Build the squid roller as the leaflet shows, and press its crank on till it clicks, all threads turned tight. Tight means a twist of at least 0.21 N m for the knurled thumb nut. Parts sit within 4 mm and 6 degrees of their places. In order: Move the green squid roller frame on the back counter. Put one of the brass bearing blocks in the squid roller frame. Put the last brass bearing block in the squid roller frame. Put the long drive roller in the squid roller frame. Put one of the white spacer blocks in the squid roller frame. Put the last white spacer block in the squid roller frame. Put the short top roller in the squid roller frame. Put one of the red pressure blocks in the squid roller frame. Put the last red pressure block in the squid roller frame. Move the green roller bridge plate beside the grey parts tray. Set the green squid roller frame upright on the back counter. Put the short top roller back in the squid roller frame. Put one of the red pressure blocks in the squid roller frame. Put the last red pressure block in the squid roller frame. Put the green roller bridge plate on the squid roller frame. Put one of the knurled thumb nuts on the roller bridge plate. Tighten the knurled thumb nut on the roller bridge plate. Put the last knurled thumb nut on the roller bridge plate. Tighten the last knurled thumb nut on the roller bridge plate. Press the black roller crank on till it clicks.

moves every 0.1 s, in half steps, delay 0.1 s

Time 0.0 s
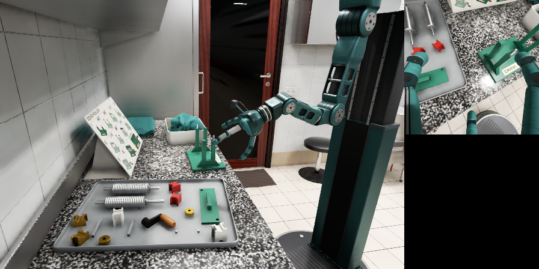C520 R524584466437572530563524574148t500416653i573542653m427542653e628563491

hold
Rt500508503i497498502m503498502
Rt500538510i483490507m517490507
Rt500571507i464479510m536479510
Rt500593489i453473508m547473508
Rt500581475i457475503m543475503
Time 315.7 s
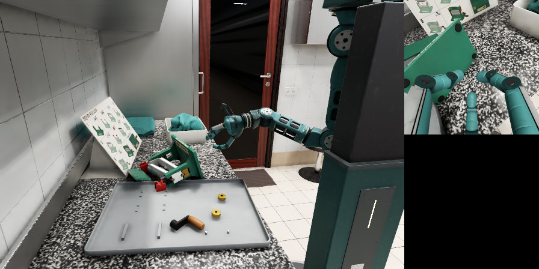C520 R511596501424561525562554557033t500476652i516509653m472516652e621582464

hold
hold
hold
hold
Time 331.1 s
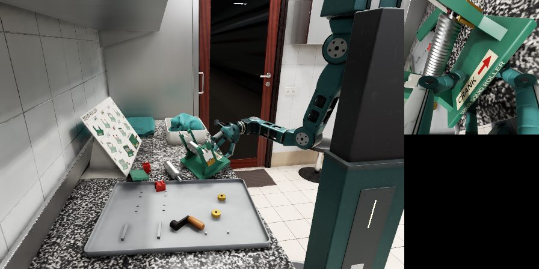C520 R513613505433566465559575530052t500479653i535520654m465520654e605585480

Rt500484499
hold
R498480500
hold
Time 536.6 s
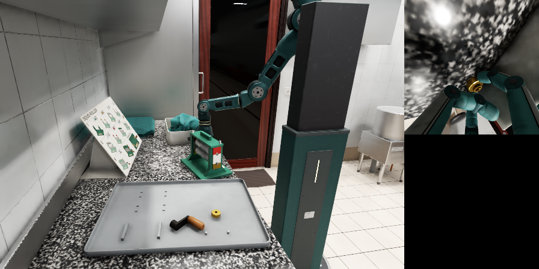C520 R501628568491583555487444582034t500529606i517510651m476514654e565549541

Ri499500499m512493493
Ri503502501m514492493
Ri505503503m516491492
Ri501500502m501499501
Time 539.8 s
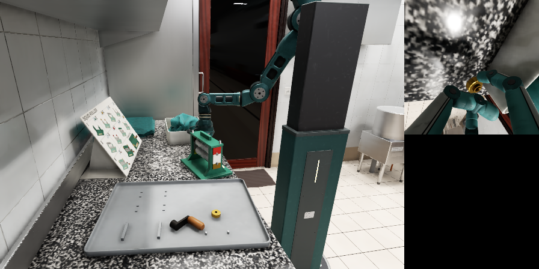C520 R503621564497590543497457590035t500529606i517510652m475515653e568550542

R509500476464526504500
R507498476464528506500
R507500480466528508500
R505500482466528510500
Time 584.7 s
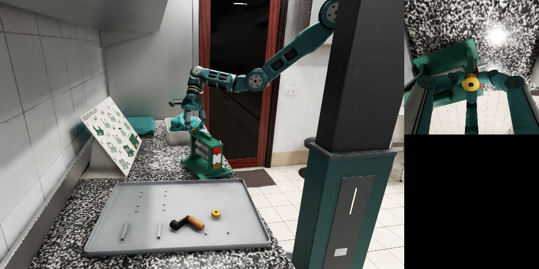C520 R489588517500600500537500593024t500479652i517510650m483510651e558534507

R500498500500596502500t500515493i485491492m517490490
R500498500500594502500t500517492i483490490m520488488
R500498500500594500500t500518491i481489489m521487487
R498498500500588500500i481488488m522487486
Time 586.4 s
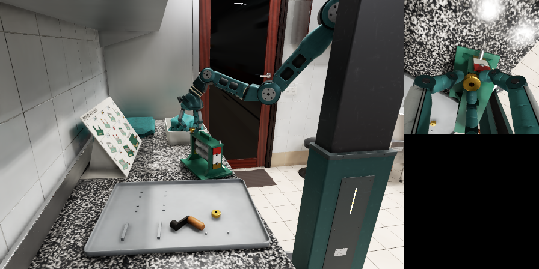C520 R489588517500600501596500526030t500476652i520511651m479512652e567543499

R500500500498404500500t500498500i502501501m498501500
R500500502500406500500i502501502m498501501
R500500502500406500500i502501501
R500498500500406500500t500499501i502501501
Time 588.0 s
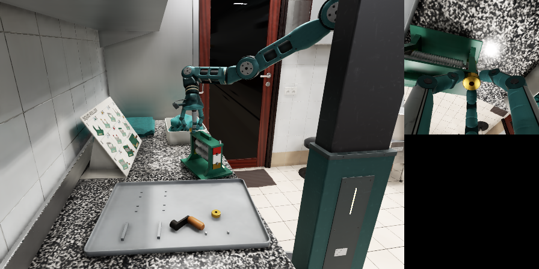C520 R489588517500600500485500599029t500478653i520512652m480511652e547521510

R502500502500592500500t500513493i485492492m515492492
R502500502500594500500t500513494
R502500502500594500500t500515493i484491491m515491492
R502498502500594500500t500516493i482490490m517490491
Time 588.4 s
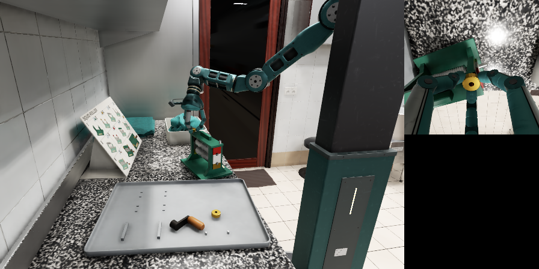C520 R489588517500600500545500589024t500479652i517510651m483510651e558534507

R502498502502596500500t500517492i482489490m518490490
R502498502502596500500
R502498500502594502500
R500498502502588502500i483490491m517490491
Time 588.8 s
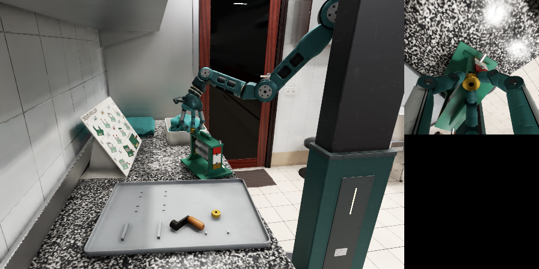C520 R489588517501600500589499546023t500480652i517510651m483510651e566542501

R500498502502556502500
Rt500513494i486491493m514492493
R500498502500504500500t500511496i489493495m511493495
Ri489493495m510494495
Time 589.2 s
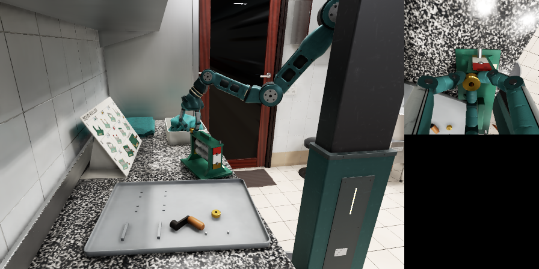C520 R489588516499600500600501497023t500480652i517510651m483510651e569545497

Rt500512495i488492494m512493494
Rt500509496i490494495m510494495
R502498502500498500500t500503499i497498499m503498499
R502498502500496500500t500499500i501500500m499500500
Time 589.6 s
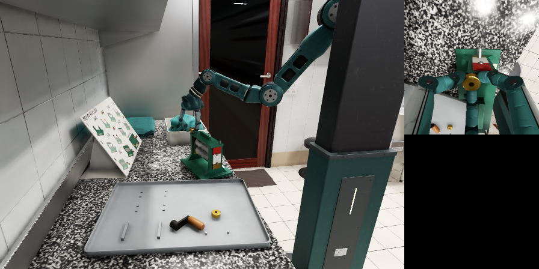C520 R489588517500600500600500496024t500480652i517510652m482510651e569545497

Rt500499500i501501500m499501500
R500500502500490498500t500498500i502501500m499501500
R500500500500458498500i502501500m498501500
R502500500500424500500t500496500i503502500m497502500
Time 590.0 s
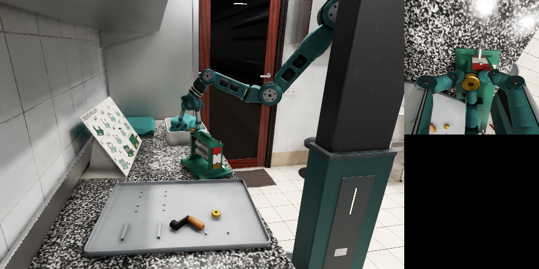C520 R489588517500600500600500504029t500477653i519511652m480512652e568545497

R502502500500408500500
R500502500500406500500m499501500
R498500500498406500500t500499499i501501500
R498498500498406500500i501501500m499500500
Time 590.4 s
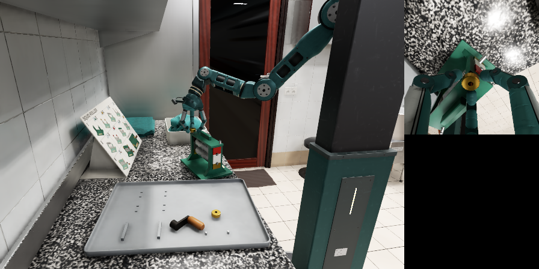C520 R490588517500600501575499566035t500473653i522512652m478513652e564540503

R500498502500406500500i502501500
R500500502500404500500
R498500500500404500500
R498498498500412500500
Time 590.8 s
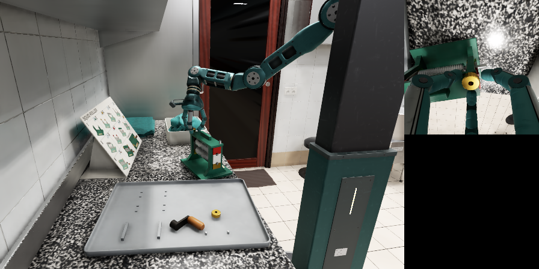C520 R489588517500600500514500599037t500473652i523513652m477513652e554530508

R500498498498446500500
R502500500498482500500
hold
hold
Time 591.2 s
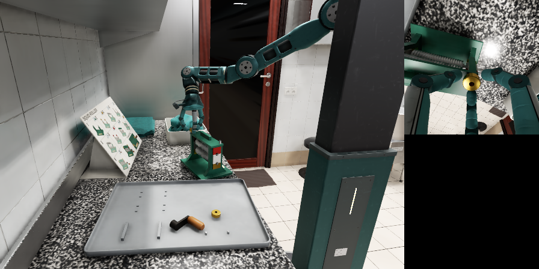C520 R489588517500600500481500598037t500473652i524514652m477513652e547519510

R500498500t500502500i499499500m502499500
R496498500502502500500t500504500i497498500m503498500
R496500500502504500500
R498500500500510500500t500504500i497498500m503498500
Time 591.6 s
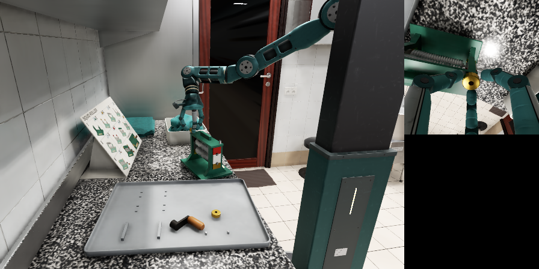C520 R489588517500600500482500598033t500476652i522513652m479512652e547519510

R500500500500542500500t500499500i497498500m503498500
R502500502500576500500t500504499i494497498m506497498
R502502500500592500500t500517492i480488489m521488488
R502500500500594500500t500528485i469482478m532482477
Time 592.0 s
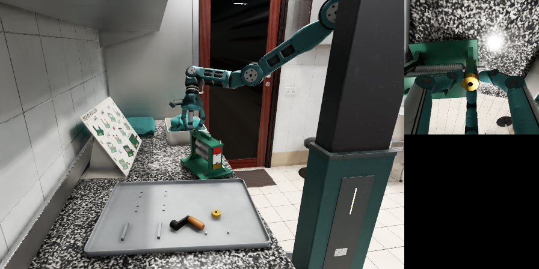C520 R489588517500600500521499598026t500477652i518510651m482510652e552527509

R500500500500594502500t500522488i476486484m525485483
R500498500500594502500t500520490i479488486m523487485
R500498500500596500500t500516493i483490490m519489489
R498498500500596500500t500517492i482490489m520488488
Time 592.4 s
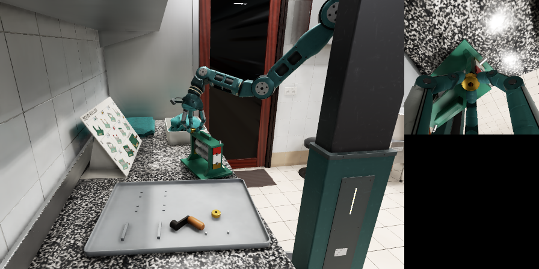C520 R489588517500600500574500568023t500479651i516509650m483510651e563539504

R498498500502594502500t500519491i480488487m522487486
R498498500502588502500t500521489i478487485m524486484
R498498500500554502500i477487485m525485483
R496498500500520500500
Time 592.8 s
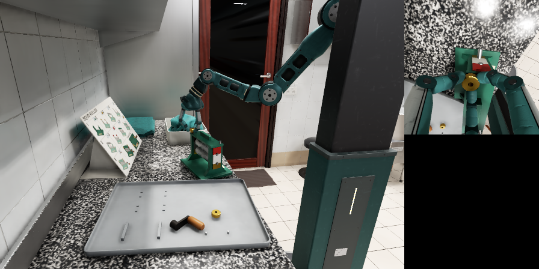C520 R489588517500600500600500500023t500479651i516509650m483510651e568544498

Ri478487485m524486484
hold
Rt500515493i483490490m519489489
R498498500500498500500t500505498i494496497m507496497
R498498500500496500500t500499500i501500500m499500500
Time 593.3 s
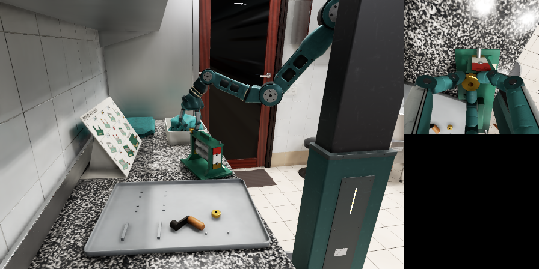C520 R489588517500600500600500496023t500479651i516509651m483510651e569545497

R498498502500494500500t500499500
R498498500500488500500t500498500i501501500m499501500
R498500500500458498500t500498500i501501500m499501500
R500502500500424498500
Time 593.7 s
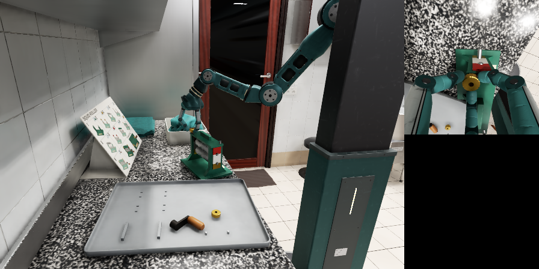C520 R489588517499600500600501500028t500477652i518511651m480511652e569545497

R500502500500408498500i501501499m499500499
R500500502498406500500
R500500502498406500500i502501500m499501500
R500500500500404500500t500499500i502501501
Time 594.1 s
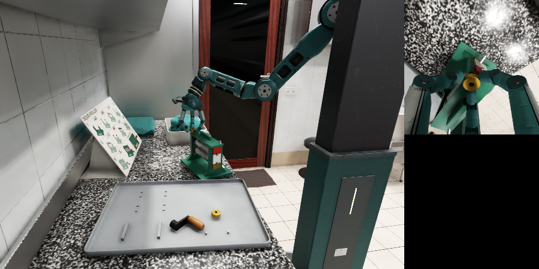C520 R489588517500600500581500559030t500476652i519511650m479512651e564540503

R500500500500404500500i502501501
R500498500500406500500t500498500i502501501m498501500
R500498500500406500500t500498501i502501501m498501501
R500500500500412500500i502501501
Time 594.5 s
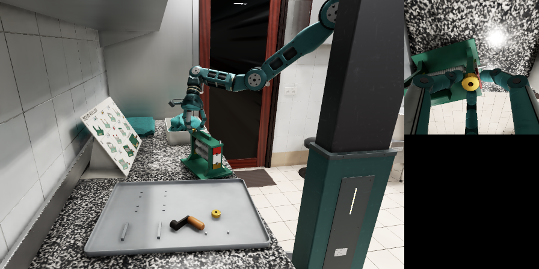C520 R489588517500600501523499597033t500475652i521512651m478513652e554530508

R500500500498446498500
R500498498498480498500
hold
R502500500
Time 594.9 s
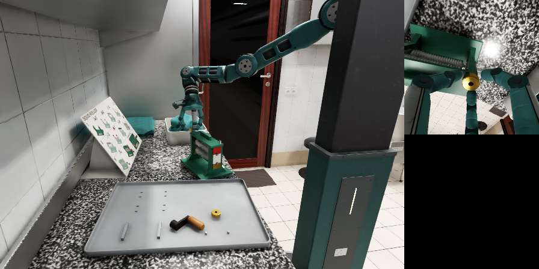C520 R489588517500600500481500598037t500473653i523513652m477514653e546518510

Rt500503500i498499500m503499500
R502500500500502500500t500505500i496498500m504497500
R502500500502504500500t500505500
R502502500502504500500t500504500i496498500m504498500
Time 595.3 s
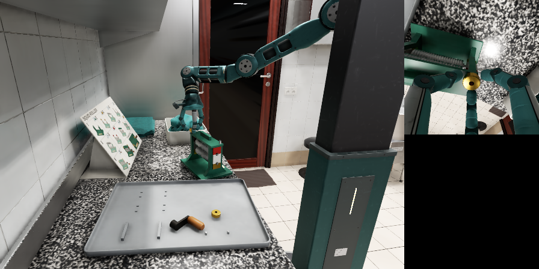C520 R489588517500600500481500598033t500475653i522513652m478512653e546518510

R500502500500510500500t500503498i496498498m504497498
R500500500500542500500t500509496i489494495m511494495
R500500502500576500500t500510495i488493493m512493493
R502500502500592502500t500512495i487492493m514492492
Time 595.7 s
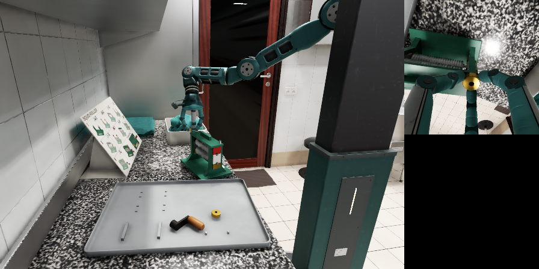C520 R489588517500600501496500600025t500479652i518511651m482510652e549523509

R502500500500594502500i486492493m514492492
R502498500500594500500t500514494i485491492m516491491
R500498500500594500500t500516492i482489490m519489489
R500500500500596500500t500518491i479488488m521488487
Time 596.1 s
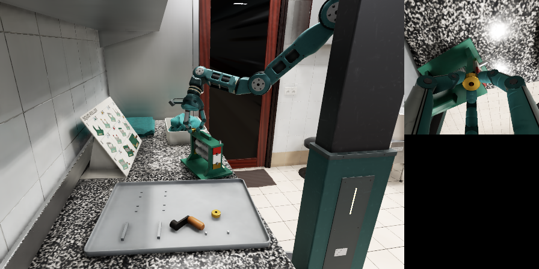C520 R489588517500600500560500580024t500479652i518510651m483510651e560537505

R502498500502596500500t500518491m522487487
R502498500502594500500
R502498500500588502500m521487487
R500498502500556502500
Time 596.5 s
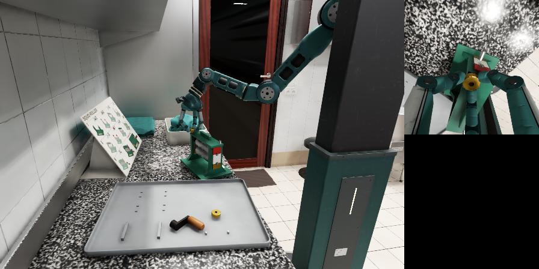C520 R489588516501600500598499521023t500480651i517510651m483510651e567544499

Rt500515493i483490491m518489490
Rt500511495i487492493m514491493
Rt500513494i485491492m516490491
Rt500511495i488492493m513492493
Rt500504499i496497498m505497498
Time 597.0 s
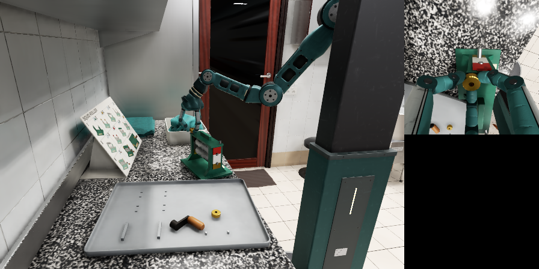C520 R489588516500600500600500496023t500480651i517510651m483510651e569545497

R502498500500498500500t500499500i501500500m499500500
R502498500500496500500t500499500
R500500502500490500500t500498500i501501500m499501500
R500500502500458498500t500498500i502501500m498501500
R502500500500424498500t500497500i503501500
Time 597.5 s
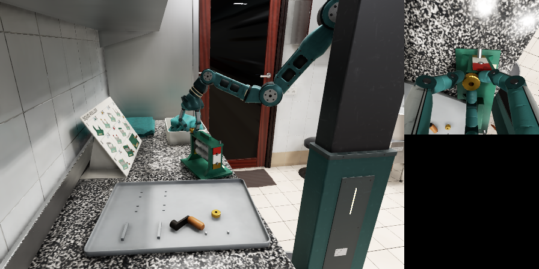C520 R489588517499600500600501500028t500477652i519511651m481511652e569545497

R502500500500408500500t500498499i502501500m498501499
R500502500498406500500
R498500500498406500500t500499500i501501500m498501500
R498498500500404500500t500499501i502501501m498501501
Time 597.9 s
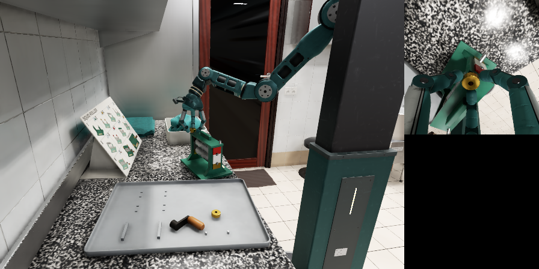C520 R490588517500600500581500558033t500475651i521512651m479512651e564540503

R500500500500404500500t500498501m498501501
R500500502500406500500i502501501
R500498502500406500500
R500498500500412500500
